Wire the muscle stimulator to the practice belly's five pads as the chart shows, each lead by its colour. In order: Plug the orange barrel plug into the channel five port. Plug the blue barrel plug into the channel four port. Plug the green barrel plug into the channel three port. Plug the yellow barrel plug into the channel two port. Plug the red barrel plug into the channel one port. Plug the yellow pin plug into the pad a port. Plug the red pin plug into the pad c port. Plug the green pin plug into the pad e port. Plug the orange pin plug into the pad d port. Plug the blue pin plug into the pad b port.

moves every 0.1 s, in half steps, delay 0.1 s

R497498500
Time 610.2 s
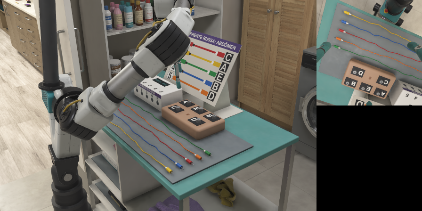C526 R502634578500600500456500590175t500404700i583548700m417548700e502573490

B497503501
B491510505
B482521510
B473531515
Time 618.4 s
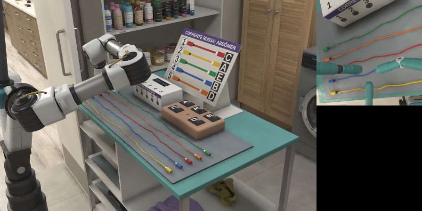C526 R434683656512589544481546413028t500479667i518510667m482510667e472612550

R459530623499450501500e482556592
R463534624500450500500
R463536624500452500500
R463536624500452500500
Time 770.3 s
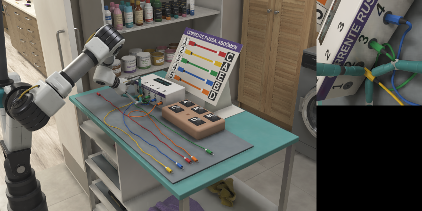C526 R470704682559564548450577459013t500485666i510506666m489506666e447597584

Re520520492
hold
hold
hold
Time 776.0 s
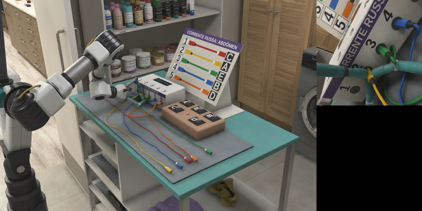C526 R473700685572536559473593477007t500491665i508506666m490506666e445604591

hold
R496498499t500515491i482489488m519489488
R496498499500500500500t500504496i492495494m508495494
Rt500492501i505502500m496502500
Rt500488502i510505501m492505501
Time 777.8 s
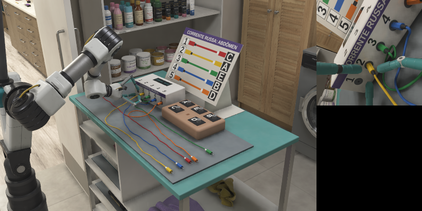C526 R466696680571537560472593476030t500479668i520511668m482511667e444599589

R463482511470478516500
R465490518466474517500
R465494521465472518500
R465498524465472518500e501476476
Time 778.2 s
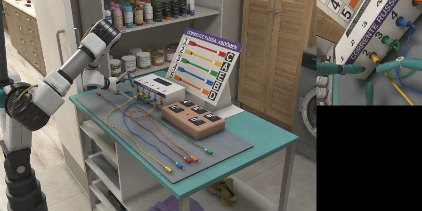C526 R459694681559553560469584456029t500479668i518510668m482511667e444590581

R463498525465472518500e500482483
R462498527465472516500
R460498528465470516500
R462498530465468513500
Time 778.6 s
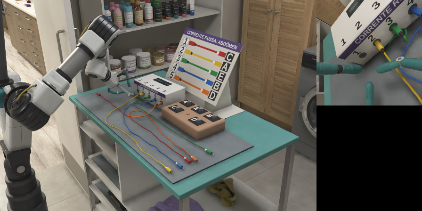C526 R453695684546568556469572438029t500479668i518510668m482511667e443587579

R462498530465468513500
R459500530466466511500
R456502530466466508500
R452504531467464507500
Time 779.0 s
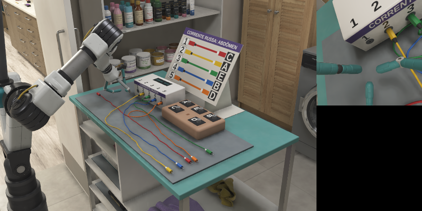C526 R445696689530583547479554418029t500479668i518510668m482511667e448594581

R451504533470462504500
R448504533473458504500
R446506534479456504500
R445506533482456504500
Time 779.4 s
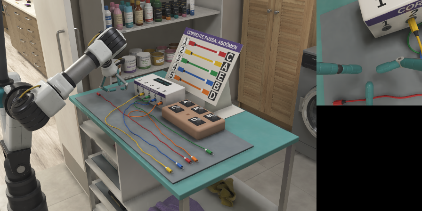C526 R437697693519591537496538408029t500479668i518510668m482511667e448603587

R445508533486454503500
R445506533490454504500
R445506533494454506500
R448508533499454507500
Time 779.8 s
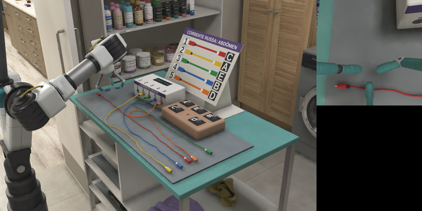C526 R427699699508594532520530407029t500479668i518510668m482511667e447611592

R448510530501456510500
R451516527504456513500
R451520524506456517500
R453522521508458520500
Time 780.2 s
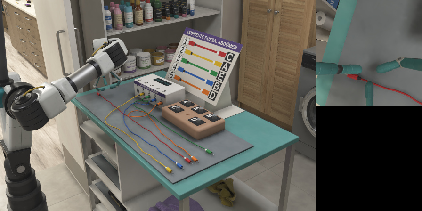C526 R419701703496594533539532413029t500479668i518510668m482511667e447617595

R456524518508460520500
R465520516507468516500
R473514510506476511500
R482506507
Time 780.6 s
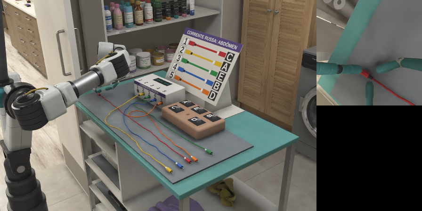C526 R411705706477592533555540427029t500479668i518510668m482511667e449630596

hold
hold
R497500500
hold
hold
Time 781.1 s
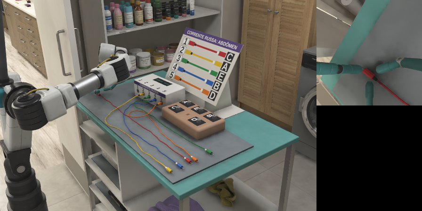C526 R409706707474591533557542429029t500479668i518510668m482511667e449632596

R492504497
R486510494500498500500
R482518493
R482524493
R486526494
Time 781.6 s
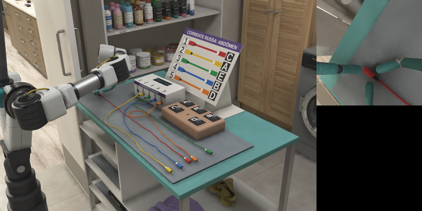C526 R408707706473591533557542430029t500479668i518510668m482511667e449632596

R492526497e497512506
R496520499
R497514500
R497508500
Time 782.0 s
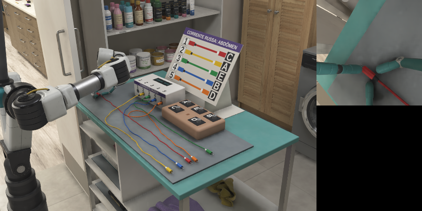C526 R406712706473591533557542430029t500479668i518510667m482511667e449634596

Rm500500501
R497506500
Ri500502501
hold
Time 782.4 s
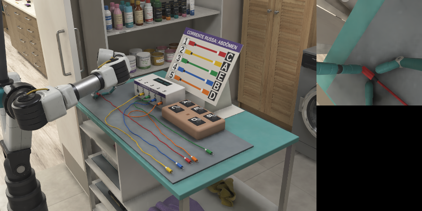C526 R406712706474591533557542430028t500479668i518509667m482510666e449634596

Rm499501502
Rt500505500i496499501m504499502
Rm504499501
Rt500505500m504499501
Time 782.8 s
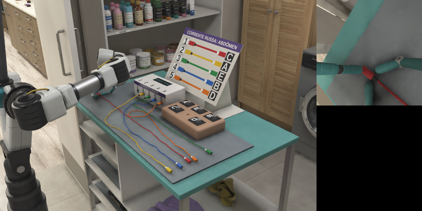C526 R406712705474591533557542430025t500481668i517509667m483509667e449634596

Rt500500499i496498500m504498500
Rt500499500i496498501m504498501
Ri496498500m504498500
Ri496498501m504498501
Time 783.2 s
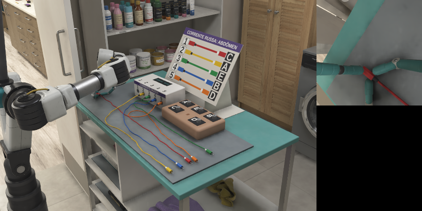C526 R406712706473591533557542430017t500482667i512506667m488506667e449634596

Ri499501500m500501500
Rt500502499i497500499m503499499
Rt500505497i495498497m505498497
Rt500507497i492497496m508497496
hold
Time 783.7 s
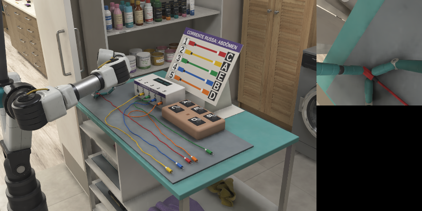C526 R406712706473591533557542430015t500482667i511505667m489506667e449634596

R497500500
R499496499
R499486499
R499474499
R497468500
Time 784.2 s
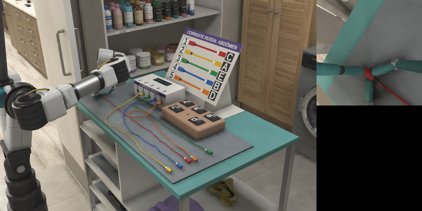C526 R406711706473591533557542430014t500483667i510506667m489506666e449633596

R497470500
R497480500
R497488500
hold
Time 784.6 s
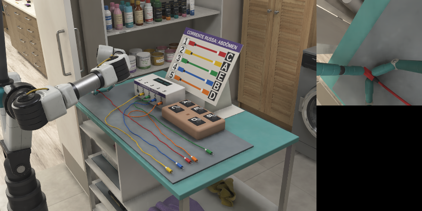C526 R406707706474591533557542430014t500483667i510506667m489506666e449631596

hold
hold
R499494499500502500500t500506496i492495495m508495495
R500490497503506500500t500509495i489493493m511493494
R506478494506516500500
